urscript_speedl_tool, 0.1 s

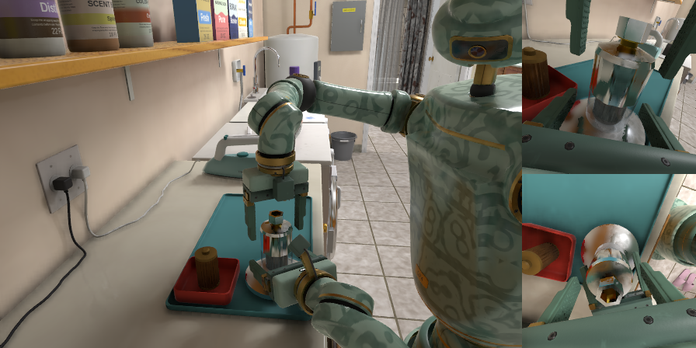R 18 344 567, -1 100 0, 94 1 35, 86. L 20 412 559, -40 21 89, 91 0 41, 90. Base. Camera 470, -1 38 92, 100 3 0

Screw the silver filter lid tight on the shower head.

speedl(in_tool([0.000, 0.004, -0.211, 0.09, -0.08, 0.02]), a=5) # right
rq_move(56) # right
speedl(in_tool([0.017, -0.014, -0.156, 0.00, 0.00, 0.00]), a=5) # left
rq_move(46) # left
set_base([0.000, 0.000, 0.00])
